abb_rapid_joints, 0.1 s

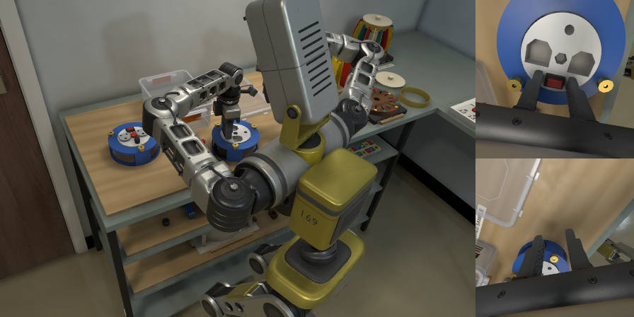R joints 116 70 -99 115 -75 101 108, 370 -310 985, 0 0 -100, -89 -45 0, 30. L joints 97 -7 -93 79 97 -87 -34, 384 -118 902, 0 0 -100, -87 50 0, 35. Torso joints 332. Base. Camera -312 642 1705, 48 -57 -66, -72 -69 7
T_ROB_R: MoveAbsJ [116.3,70.3,-98.9,114.8,-75.2,100.9,108.3], vmax, fine, tool0;
T_ROB_R: g_MoveTo 30.5;
T_ROB_L: MoveAbsJ [96.9,-6.5,-92.9,79.4,97.3,-87.4,-34.5], vmax, fine, tool0;
T_ROB_L: g_MoveTo 34.7;
Set_torso [331.7];
Set_base [0.0,0.0,0.0];

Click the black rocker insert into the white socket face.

T_ROB_L: MoveAbsJ [99.0,-6.4,-92.5,79.1,99.3,-88.0,-35.9], vmax, fine, tool0;
Set_base [0.0,0.1,0.0];
